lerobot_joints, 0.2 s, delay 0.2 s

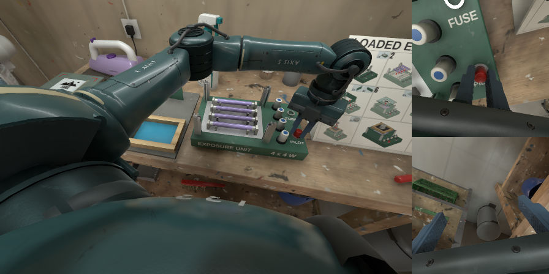R joints 104 92 -83 131 -77 106 -110, 289 -366 162, 1 -1 -100, 49 87 0, 110. L joints 89 12 -89 75 -91 90 59, 513 14 67, 1 0 -100, -6 -100 0, 17. Torso joints 381. Base. Head 36 50. Camera 91 45 425, 52 38 -77, 59 -81 0
{"right_j1.pos": 103.9, "right_j2.pos": 91.7, "right_j3.pos": -82.5, "right_j4.pos": 131.1, "right_j5.pos": -76.7, "right_j6.pos": 106.2, "right_j7.pos": -109.7, "right_grip.pos": 100, "left_j1.pos": 89.2, "left_j2.pos": 11.7, "left_j3.pos": -89.2, "left_j4.pos": 74.7, "left_j5.pos": -91.2, "left_j6.pos": 90.2, "left_j7.pos": 59.4, "left_grip.pos": 16, "t1.pos": 381.3, "forward.pos": 0.0, "left.pos": 0.0, "turn_left.pos": 0.0, "pan.pos": 36.0, "tilt.pos": 50.1}

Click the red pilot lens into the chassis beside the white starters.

{"right_j1.pos": 103.9, "right_j2.pos": 91.7, "right_j3.pos": -82.5, "right_j4.pos": 131.1, "right_j5.pos": -76.7, "right_j6.pos": 106.2, "right_j7.pos": -109.7, "right_grip.pos": 100, "left_j1.pos": 89.3, "left_j2.pos": 11.7, "left_j3.pos": -89.1, "left_j4.pos": 74.7, "left_j5.pos": -91.1, "left_j6.pos": 90.4, "left_j7.pos": 59.8, "left_grip.pos": 29, "t1.pos": 381.9, "forward.pos": -0.1, "left.pos": 0.1, "turn_left.pos": 0.0, "pan.pos": 35.8, "tilt.pos": 50.1}
